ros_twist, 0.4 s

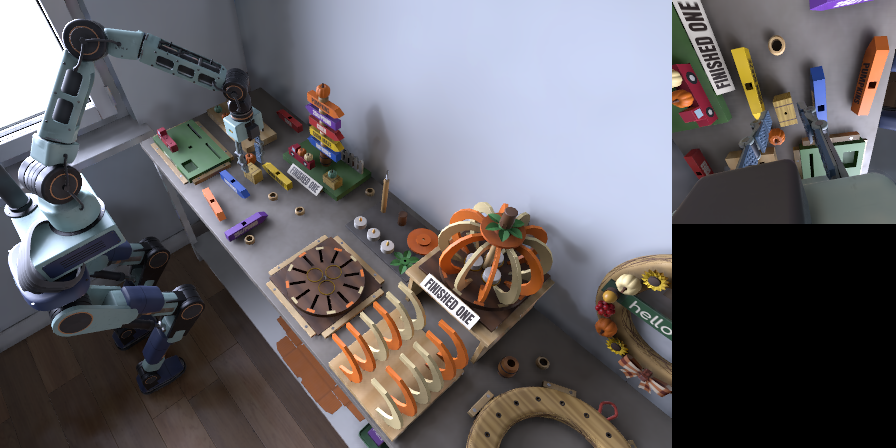R 535 -119 82, 1 1 -100, -99 -11 -1, 49. Base. Camera 90 -1091 1053, 39 49 -78, 77 -64 -1

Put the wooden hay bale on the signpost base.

twist: {linear: {x: -0.004, y: 0.018, z: -0.047}, angular: {x: 0.00, y: 0.00, z: 0.02}}
gripper: {position: 0.049}
cmd_vel: {linear: {x: 0.000, y: 0.000}, angular: {z: 0.000}}
